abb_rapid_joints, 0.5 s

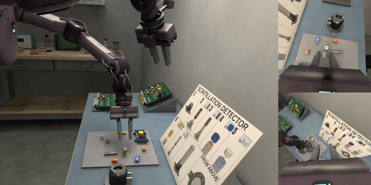R joints 99 62 -83 105 -74 1 -77, 567 -232 1191, 43 26 -87, 52 -86 0, 31. L joints 72 4 -108 60 -41 15 -131, 491 -121 869, -9 -51 -85, -98 18 0, 29. Torso joints 844. Base. Camera 226 -865 1321, 37 87 -32, 93 -38 4
T_ROB_R: MoveAbsJ [98.9,61.9,-82.9,104.9,-74.0,0.9,-76.8], vmax, fine, tool0;
T_ROB_R: g_MoveTo 30.8;
T_ROB_L: MoveAbsJ [71.6,4.4,-108.1,60.3,-40.9,14.6,-131.1], vmax, fine, tool0;
T_ROB_L: g_MoveTo 29.4;
Set_torso [843.9];
Set_base [0.0,0.0,0.0];

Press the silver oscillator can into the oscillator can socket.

T_ROB_L: MoveAbsJ [68.6,0.3,-110.6,53.1,-38.9,16.2,-133.3], vmax, fine, tool0;
Set_base [0.1,0.0,0.0];
